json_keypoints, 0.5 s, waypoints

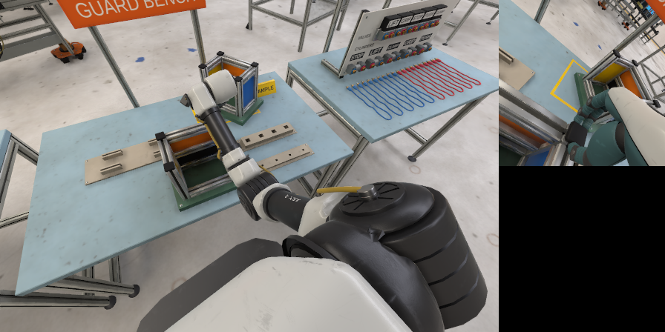R 606 -275 252, 3 -4 -100, 98 -19 4, 27, tips 15 26 124, 23 68 126, 6 68 125, -10 43 56, -22 42 51. Base. Head -35 55. Camera 52 -45 766, 47 -33 -82, -57 -82 0
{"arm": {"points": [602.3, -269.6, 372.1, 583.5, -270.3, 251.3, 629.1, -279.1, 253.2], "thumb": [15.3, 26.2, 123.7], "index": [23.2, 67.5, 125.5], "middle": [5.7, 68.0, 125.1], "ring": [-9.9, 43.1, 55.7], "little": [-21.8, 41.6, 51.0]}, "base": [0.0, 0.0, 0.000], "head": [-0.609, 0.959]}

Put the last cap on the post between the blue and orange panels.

{"arm": {"points": [601.2, -269.2, 369.3, 590.3, -271.7, 248.8, 621.5, -277.7, 250.3], "thumb": [16.9, 40.0, 119.9], "index": [22.3, 59.2, 123.5], "middle": [6.3, 62.3, 123.7], "ring": [-10.1, 43.3, 55.5], "little": [-21.4, 41.6, 51.1]}, "base": [0.0, -0.1, 0.000], "head": [-0.608, 0.959]}
